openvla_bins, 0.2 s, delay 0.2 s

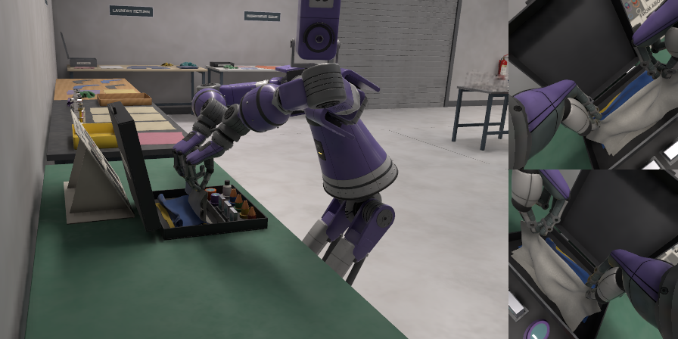R -212 18 1584, -4 96 26, -82 12 -56, 0, tips 16 37 125, 24 50 125, 4 48 125, -10 43 56. L -157 48 1429, -4 96 27, 98 -2 21, 0, tips 15 -39 123, 24 -50 125, 5 -49 124, -10 -43 56. Base. Camera 556, 3 -96 -27

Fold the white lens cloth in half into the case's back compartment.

124 132 128 127 128 129 0 128 128 128 128 128 128 128 128 128 128 128 128 124 132 128 128 128 129 0 128 128 128 128 128 128 128 128 128 128 128 128 128 128 128
